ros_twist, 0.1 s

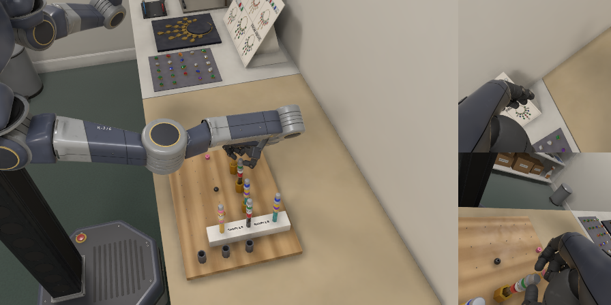R 573 -133 148, -5 0 -100, -67 74 3, 11, tips 18 29 106, 17 65 108, 7 44 74, -10 41 66, -21 39 60. L 505 338 417, 0 0 -100, -100 0 0, 96, tips 15 12 123, 21 -106 124, 4 -106 125, -13 -107 122, -28 -104 102. Base. Camera 390 -814 974, 15 65 -74, 97 -23 -1

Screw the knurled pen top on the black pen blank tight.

right_twist: {linear: {x: 0.000, y: 0.000, z: 0.000}, angular: {x: 0.00, y: 0.00, z: 0.00}}
right_gripper: {position: 0.004}
right_thumb: {thumb_x: 0.000, thumb_y: 0.000, thumb_z: 0.000}
right_index: {index_x: 0.000, index_y: 0.000, index_z: 0.000}
right_middle: {middle_x: 0.000, middle_y: 0.000, middle_z: 0.000}
right_ring: {ring_x: 0.000, ring_y: 0.000, ring_z: 0.000}
right_little: {little_x: 0.000, little_y: 0.000, little_z: 0.000}
left_twist: {linear: {x: 0.000, y: 0.000, z: 0.000}, angular: {x: 0.00, y: 0.00, z: 0.00}}
left_gripper: {position: 0.096}
left_thumb: {thumb_x: 0.000, thumb_y: 0.000, thumb_z: 0.000}
left_index: {index_x: 0.000, index_y: 0.000, index_z: 0.000}
left_middle: {middle_x: 0.000, middle_y: 0.000, middle_z: 0.000}
left_ring: {ring_x: 0.000, ring_y: 0.000, ring_z: 0.000}
left_little: {little_x: 0.000, little_y: 0.000, little_z: 0.000}
cmd_vel: {linear: {x: 0.000, y: 0.000}, angular: {z: 0.00}}
